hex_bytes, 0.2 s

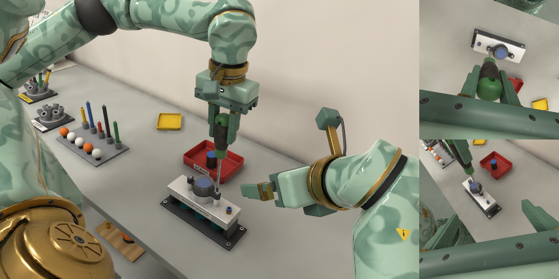R 134 346 379, -28 66 70, 93 0 38, 110. L 42 334 504, 0 100 0, -83 0 56, 32. Base. Camera 614, 3 57 82, 100 -5 0

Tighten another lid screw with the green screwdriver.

8008008008008008000008038127F28007FD31ECDC800800800
